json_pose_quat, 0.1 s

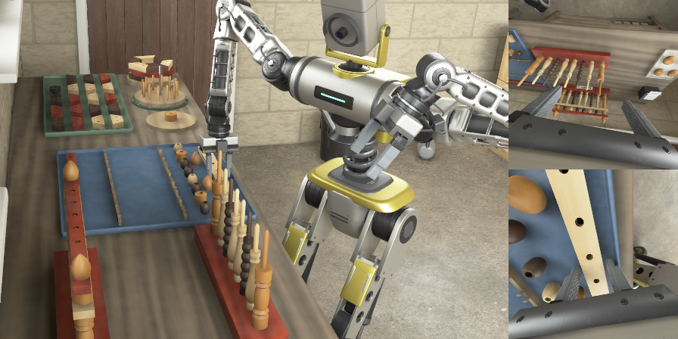R 94 -405 24, 7 12 -99, -87 50 0, 46. L 367 274 395, 41 -34 -85, 64 77 0, 110. Base. Camera 1392 913 918, -67 -61 -43, -69 72 6
{"right": {"position": [0.094, -0.405, 0.024], "rotation": [0.061, -0.500, 0.863, 0.035], "gripper": 0.046}, "left": {"position": [0.367, 0.274, 0.395], "rotation": [0.260, 0.328, 0.904, -0.093], "gripper": 0.110}, "base": [0.000, 0.000, 0.000]}

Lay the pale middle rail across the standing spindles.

{"right": {"position": [0.094, -0.405, 0.021], "rotation": [0.060, -0.500, 0.863, 0.034]}}
